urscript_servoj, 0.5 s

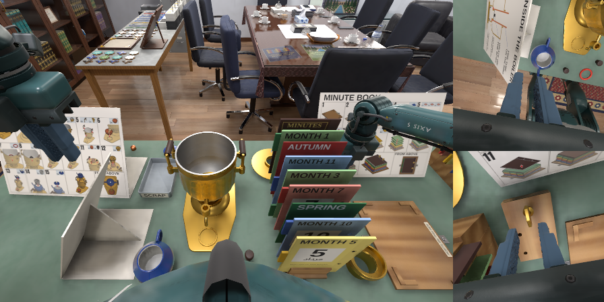R joints 81 50 -99 73 -91 73 -155, 533 -353 121, 0 0 -100, -1 -100 0, 26. L joints 102 65 -75 125 -71 108 -117, 339 258 380, 1 0 -100, 0 -100 0, 16. Torso joints 479. Base. Head 0 45. Camera 111 0 609, 71 0 -70, 0 -100 0
servoj([1.4099, 0.8647, -1.7244, 1.2771, -1.5962, 1.2776, -2.7033]) # right
rq_move(194) # right
servoj([1.7720, 1.1386, -1.3009, 2.1759, -1.2357, 1.8817, -2.0384]) # left
rq_move(218) # left
set_torso([0.479])
set_base([0.000, 0.000, 0.0000])
set_head([0.0010, 0.7815])

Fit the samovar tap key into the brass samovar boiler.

servoj([1.3425, 0.8304, -1.7311, 1.2155, -1.6080, 1.2107, -2.7312]) # right
